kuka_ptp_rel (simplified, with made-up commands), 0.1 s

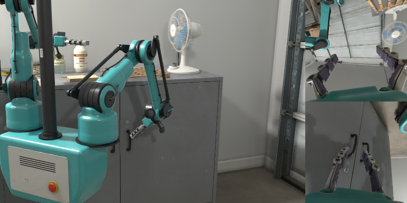R joints 5 66 157 45 87 93, 612 -51 141, 12 70 -70, -99 17 0, 45. L joints 32 2 123 86 95 92, 477 160 632, 46 -89 -7, 89 46 -5, 116. Torso joints 11. Camera -1092 -904 777, 89 40 -23, 41 -91 2

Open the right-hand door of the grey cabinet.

R: PTP_REL {A1 -0.38, A2 0.55, A3 0.09, A4 -0.04, A5 -0.25, A6 0.29}
